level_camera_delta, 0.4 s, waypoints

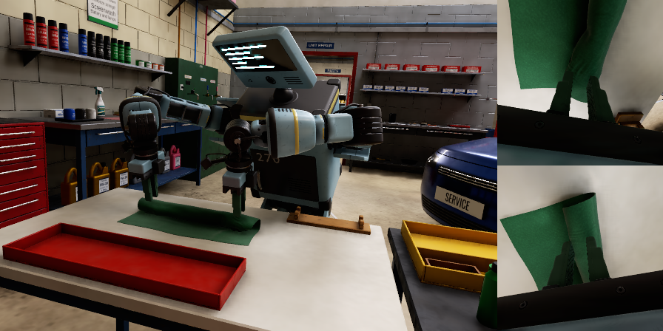R -269 291 969, 7 98 20, 30 -21 93, 18. L -8 290 877, 6 98 21, 30 -22 93, 20. Base. Camera 354, 1 19 98, 100 -6 0

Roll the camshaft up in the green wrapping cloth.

R505513515500500500502 L505514516500500500500 B500500500
